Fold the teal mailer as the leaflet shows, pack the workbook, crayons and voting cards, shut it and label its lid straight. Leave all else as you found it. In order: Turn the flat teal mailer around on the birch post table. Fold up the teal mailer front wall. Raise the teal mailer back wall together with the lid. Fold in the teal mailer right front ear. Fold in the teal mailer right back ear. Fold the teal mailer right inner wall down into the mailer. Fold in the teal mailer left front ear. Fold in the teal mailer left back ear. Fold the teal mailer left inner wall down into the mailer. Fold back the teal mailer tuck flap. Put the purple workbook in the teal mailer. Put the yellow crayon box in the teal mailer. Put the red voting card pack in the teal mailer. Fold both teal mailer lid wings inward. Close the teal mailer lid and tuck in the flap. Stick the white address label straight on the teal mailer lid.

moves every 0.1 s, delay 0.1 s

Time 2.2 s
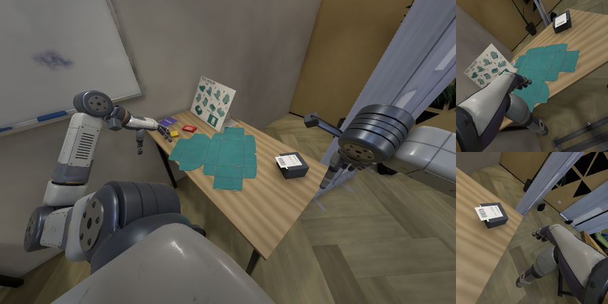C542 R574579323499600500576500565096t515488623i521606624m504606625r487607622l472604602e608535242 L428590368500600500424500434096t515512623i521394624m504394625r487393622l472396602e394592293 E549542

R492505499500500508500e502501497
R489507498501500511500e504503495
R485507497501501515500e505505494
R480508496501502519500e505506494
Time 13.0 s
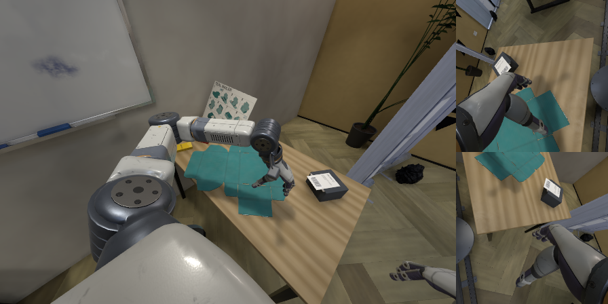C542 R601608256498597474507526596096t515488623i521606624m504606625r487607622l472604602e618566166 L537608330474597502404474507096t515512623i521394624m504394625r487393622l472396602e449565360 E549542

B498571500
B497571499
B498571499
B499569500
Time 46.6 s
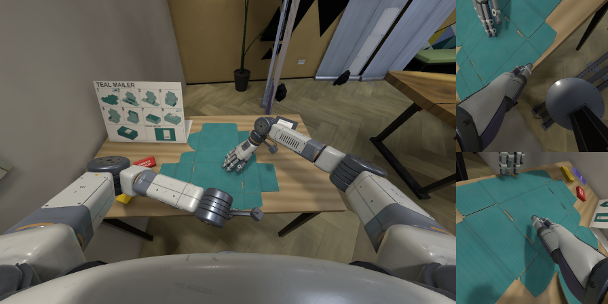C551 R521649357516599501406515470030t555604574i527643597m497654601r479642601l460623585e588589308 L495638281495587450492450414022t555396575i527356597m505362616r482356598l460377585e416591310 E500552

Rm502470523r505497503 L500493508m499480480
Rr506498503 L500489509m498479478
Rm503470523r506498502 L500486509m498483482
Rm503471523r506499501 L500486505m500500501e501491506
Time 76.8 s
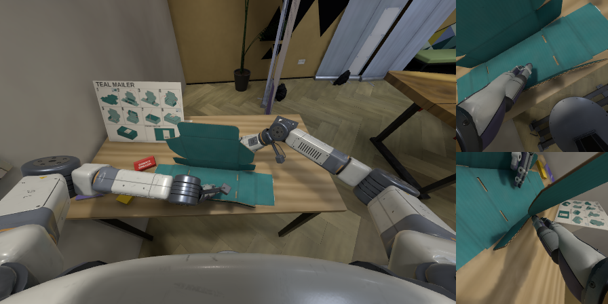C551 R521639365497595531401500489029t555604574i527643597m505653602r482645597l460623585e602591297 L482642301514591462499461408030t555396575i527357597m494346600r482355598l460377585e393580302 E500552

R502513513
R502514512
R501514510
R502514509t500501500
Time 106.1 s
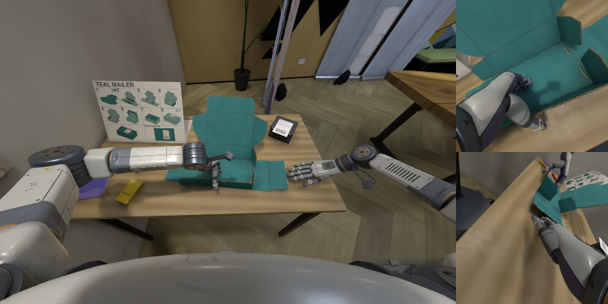C551 R592654334490599501401490510030t556604575i527643597m505654602r482645597l460623585e632575263 L488641333518593468495469405087t515504625i521402625m504402625r488402622l473402606e397577307 E500552

R472504505 Lr500499500
R473502505500500501500
R474501505500500502500 Lt500501500m498489501
R476498504500500503500
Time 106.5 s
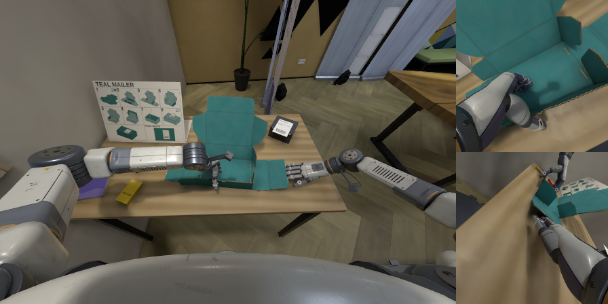C551 R581656335486599502402486510029t556604575i527643597m505654602r482645597l460623585e631577265 L488641333518593468494469405087t515504625i521402625m504402625r488402622l473402606e397577307 E500552

R478491503500500506500
R481485504501500508500
R483483504501500509500
R482484504500500509500 Lr500499500
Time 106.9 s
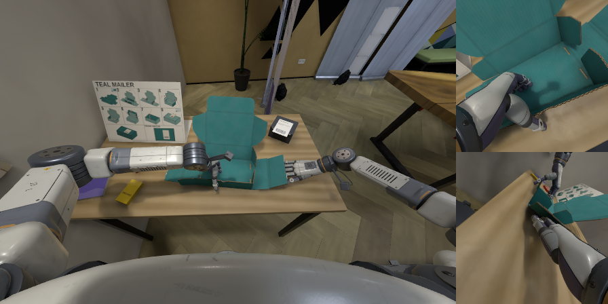C551 R572652336478598503403478510029t556604575i527643597m505652603r482645597l460623585e630579266 L488641333518593468495469405089t515505624i521402625m504401625r488402622l473402606e397577307 E500552

R480485504500500509500
R478486504500500507500m499503497 Lt501499500
R478486504m499503496e500496505
R478486504500500499500m500504495e500495507
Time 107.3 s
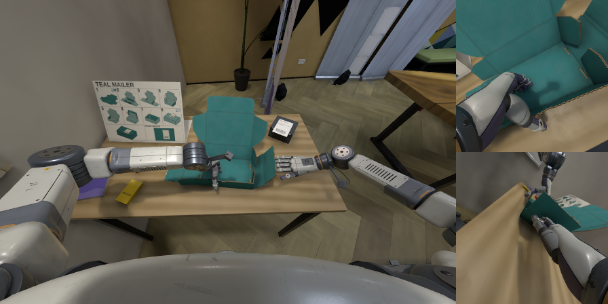C551 R562644337467594503406466510028t556604575i527643597m504652604r482645597l460623585e629579267 L488641333518593468495469405089t515505624i521402625m504401625r488402622l473402606e397577307 E500552

R477488504500500497500e499497506 Lm499490501r500498500
R478491504e497500508
R482494504
R488497503m500502498
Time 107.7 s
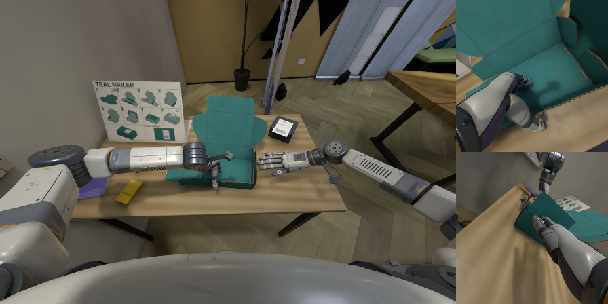C551 R554639338469595504405469510029t556604575i527643597m504653602r482645597l460623585e629579269 L488641333518593468495469405088t515504624i521402625m504401625r488401622l473402606e397577307 E500552

Lm498490501
Lt499500500r499498500
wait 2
Rt503499500i500500501m500499502
Rt522482507i498497503m500498501r500499501
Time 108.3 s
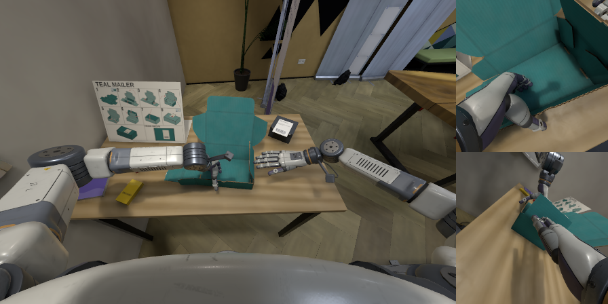C551 R551638338469595504406468510030t556604575i527643597m504655600r482645597l460623585e628579270 L488641333518593468495469405088t515505624i521402625m504401625r488401622l473402606e397577307 E500552

Rt530450523i496492507m500489506r501498502l502500500
Rt512417537i495489508m500482508r503491505l505501500
Rt470399533i496491506m500484504r504491505l507502499
Rt437409512i498494504m500487501r504490504l507502499 Lr499498499
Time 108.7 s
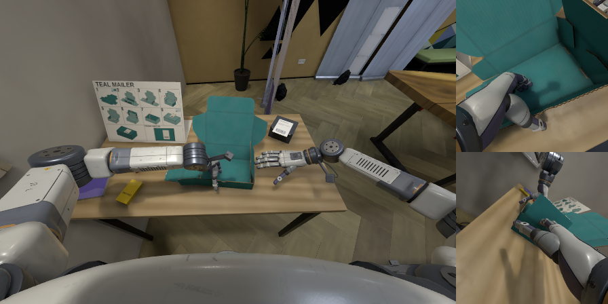C551 R551638338468595504406468510066t584558598i523636603m504643607r484641600l462623585e628579270 L488641333518593468495469405089t515505624i521402625m504401625r488401622l473402606e397577307 E500552

Rt445442495
Rt468472489m499496499
Rt487489493r500499500
Rt495496496l501500500
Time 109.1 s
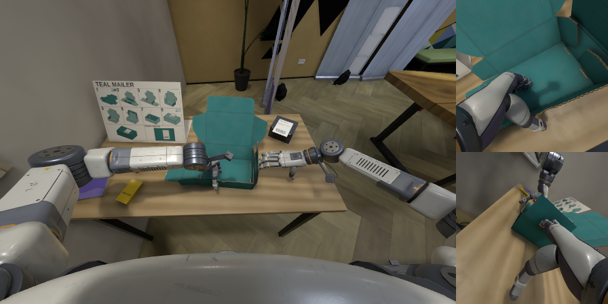C551 R551638338469595504406468510096t521468611i521630607m504630608r487631605l468624584e628579270 L488641333518593468495469405088t515505624i521402625m504401625r487401621l473402606e397577307 E500552

Rt497498497m500501500l501501500 Lm498491502r499499500
R499501503t498505504i500491507m500493508r500491507l502494507 Lr500499501
R496497505500500502500t499512509i500487510m500489510r500488510l503491510 Lt501500500
R493494506500500505500i500488510m500488510r500488509l502492509 Lr500500501
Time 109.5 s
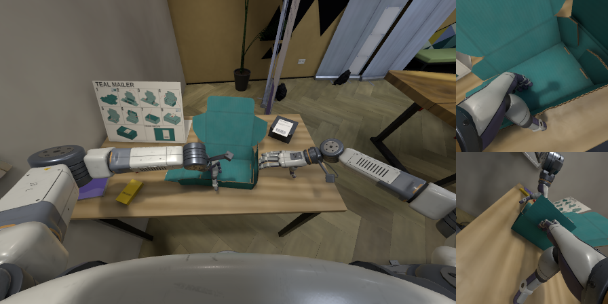C551 R551638338469595504406468510096t516465607i521628609m504629609r487629606l470624585e628579270 L488641333518593468495469405088t515505624i521402625m504401625r487400621l473402606e397577307 E500552

R492494505500500505500t500509506i500488508m500488508r500488508l501492508
R492496503500500503500t500505504i500487508m500489508r500488508l500490508
R492496503500500502500t500504502i500487506m500489505r500489506l500489508 Lm498490501
R492497503500500503500t500503502i500487504m500488503r500488503l500490506
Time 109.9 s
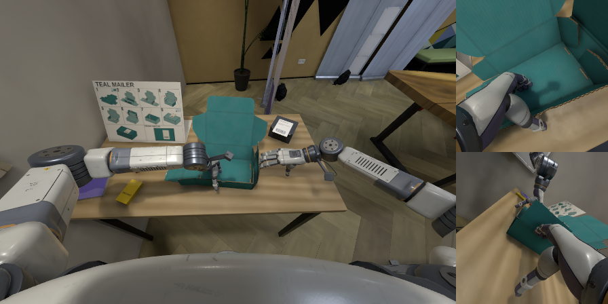C551 R548635339463593504408463509096t515477617i521611621m504612622r487613618l472612597e627580271 L488641333518593469495469405089t515505624i521402625m504402625r487401622l473402606e397577307 E500552

R492497503500500503500t500505503i500487502m500489501r500488501l501491506
R493498503500500503500t500507504i500492499m500487500r500487500
R492498503500500504500t500508504m500488500r500487500 Lt499499500
R492499503500500504500t500512503i500493499m500488500r500488500l500497502
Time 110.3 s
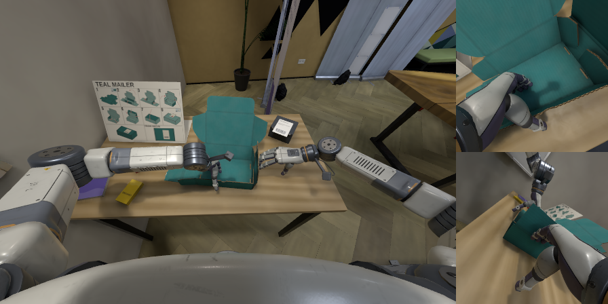C551 R544633340458591505410458509093t515485622i521592626m504593625r488595621l472599605e626582271 L488641333518593469495469405089t515505624i521402625m504402625r487401622l473402606e397577307 E500552

R492499503500500504500t500512502i500489500m500490500r500488500 Lr501500500
R492499503500500504500t500510501i500495500m500495500r500495500l500492503
R492500503500500505500t500513500i500495500m500497500r500496500l500489503
R492500503500500505500t500513500i500497500l500489502
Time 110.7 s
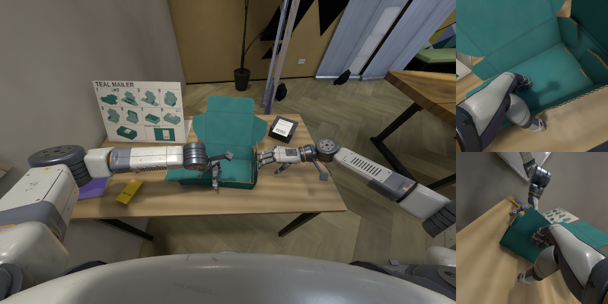C551 R541631340453588505412453509070t515497624i521583625m504581625r488583621l473594607e625584271 L488641333518593469495469405088t515504624i521402625m504402625r487401622l473402606e397577307 E500552

R492501503500500505500t500512500l500498500
R491501503500500506500t500504500i500497500m500499500l500498499
R491502503500500507500t501513499i500492499m500497499 Lm497489500
R491502503500500507500t501522497i500487498m500495499 Lt500500501
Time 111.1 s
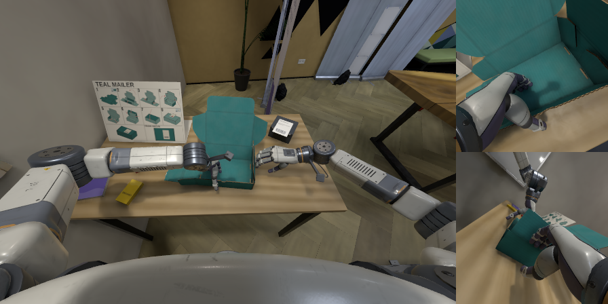C551 R537631340446584506416446509054t515511624i521580625m504579625r488581621l473585610e623587271 L488641333518593469495469405088t515504624i521402625m504402625r488401622l473402606e397577307 E500552

R491502503501500506500t500501500i500502500m500503501
R492501503500500504500m500506502 Lm497490501
R491500503m500508501e498500504 Lt501498500
R490499503i500507501m500509501 Lt501497500
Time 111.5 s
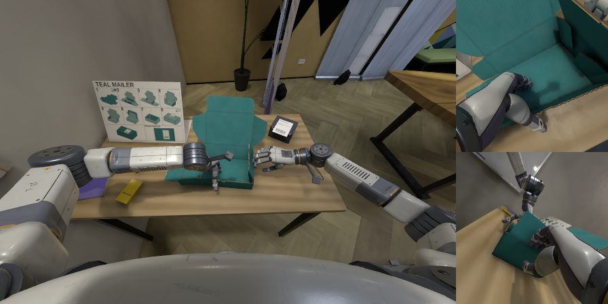C551 R534631341439579507421439508041t515518624i521574625m504575624r488580621l473583609e621591271 L488641333518593468495469405092t514508624i521402625m504401625r488400621l473402606e397577307 E500552

R488498503500500500500i500509501m500510501 Lt501496500r500502500
R488498503i500511501m500509502
R488499503i500512501m500509502
R489501502i501512501
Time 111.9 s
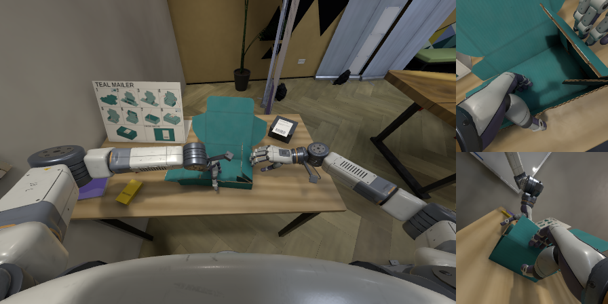C551 R530629341438578507422438508049t515514624i521575625m504580625r488581621l473583609e620591272 L488641333518593468495469405088t515504624i521402625m503401625r488402621l473402606e396577307 E500552

Rm499505501 Lr500499500
R496503502i500502500 Lm498490502
Ri500495500m499504501
Ri500494500m500503501 Lt501500500
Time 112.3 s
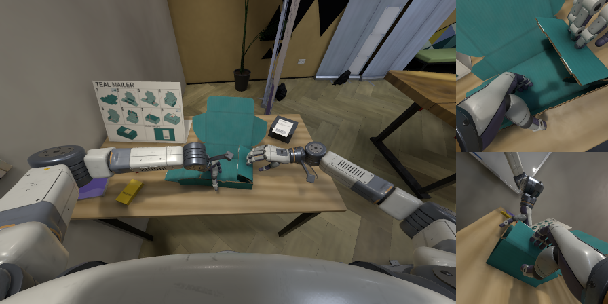C551 R528629341438578507422438508055t515514624i521585626m504582625r488581621l473583609e620591273 L488641333518593468494469405087t515504624i521402625m503401625r488401621l473402606e396577307 E500552

L497514495492501500500t501507499i500496500m499483500r500493500l499494497
L496504498492503500500t500509499m499481500r500494500e498495501
Ri499497499m500502501 L495491500493503500500i500497500r500495500e496487503
L495475501494502499500t499502499i500497499m498483498r500497500l500498499
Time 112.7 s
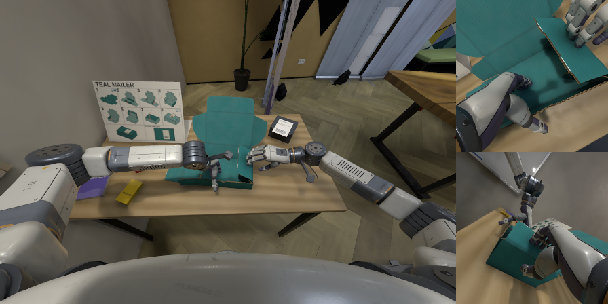C551 R528629341438578507422438508054t515513624i521582626m504583625r488581621l473583609e620591273 L487640332517592465492466406096t516511623i521397625m504395627r488396622l472397603e396576307 E500552

Ri500499500m500499501 L497460498t500499500m500497498r500498500
R500502499m500496500 L497453495499501499500m501507500
Rm500496500 L493458496501501498500m501510501
Rm500495500 L478471502504500494500m501508500
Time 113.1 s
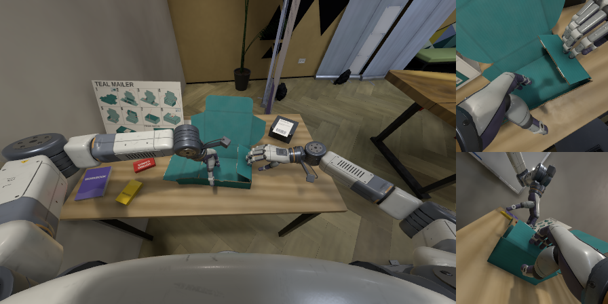C552 R528629341438578507422438508054t515513624i521580625m504585626r488581621l473583609e620591272 L486623330518591463490464407096t515511623i521395624m503388625r487394622l472396603e393568307 E500552

Rm500495500 L464484508506500490500m501505500e457490463
Rm500494499 L455494512508501487500e452491451
Rm500494499 L454499513509501486500e456492446
Rm500494499 L454502514510500486500
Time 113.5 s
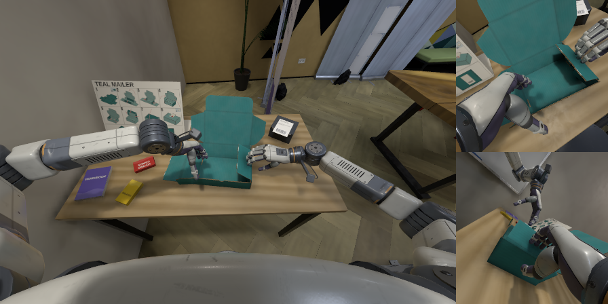C552 R528629341438578507422438508053t515513624i521580626m504582625r488581621l473583609e620591272 L471617334532590471485475404096t515511623i521395624m504394625r488394622l472396603e378562294 E500552

L457504518510500486500
L463508523510501485500
Rm500502500 L470511529510500485500
L478515535510500485500
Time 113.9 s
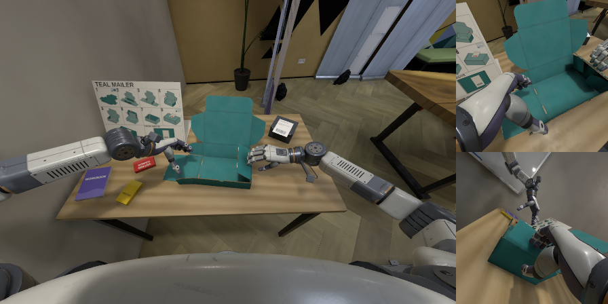C552 R528629341438578507422438508051t515513624i521581626m504578625r488581621l473583609e620591272 L453620345553584485480495402096t515511623i521395624m504395625r488394622l472396603e365561272 E500552

L484518539510500486500
Rm500501500 L488520541510500487500e510531506
L489520540509500487500e516548503
L491521539509500487500e523558502
